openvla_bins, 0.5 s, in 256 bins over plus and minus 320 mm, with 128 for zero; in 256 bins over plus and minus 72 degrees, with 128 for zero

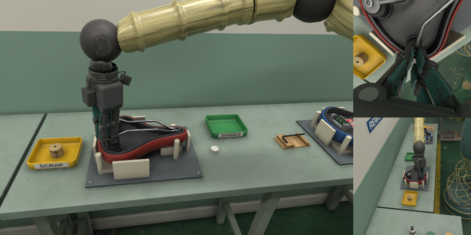R -180 37 618, -10 85 51, 66 45 -60, 8. Camera 511, 5 -83 -56

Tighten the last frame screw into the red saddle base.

128 126 127 128 132 131 0
